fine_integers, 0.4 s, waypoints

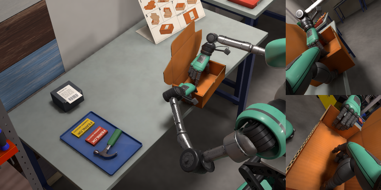R 598 -135 797, 1 2 -100, -9 100 2, 84, tips 17 -18 121, 21 94 127, 3 67 125, -12 68 121, -28 75 109. L 525 22 814, 3 -27 -96, -21 94 -27, 9, tips 15 -37 123, 21 -60 124, 4 -61 124, -12 -64 121, -27 -65 109. Base. Camera -291 1026 2140, 54 -46 -70, -70 -72 -6
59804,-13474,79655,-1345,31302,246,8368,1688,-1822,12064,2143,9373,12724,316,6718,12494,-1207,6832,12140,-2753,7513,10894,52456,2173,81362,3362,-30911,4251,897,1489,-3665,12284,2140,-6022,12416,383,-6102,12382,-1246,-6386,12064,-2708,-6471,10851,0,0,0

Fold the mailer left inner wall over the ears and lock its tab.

59743,-13653,78120,-1338,31443,-219,8671,1716,-1766,12094,2191,9306,12757,656,7398,12805,-1226,6863,12188,-2760,7513,10894,52630,2276,81447,3344,-30858,4957,0,1998,-6721,10788,2009,-4196,11727,486,-5204,12066,-1245,-6024,12065,-2720,-6532,10908,16,11,-3
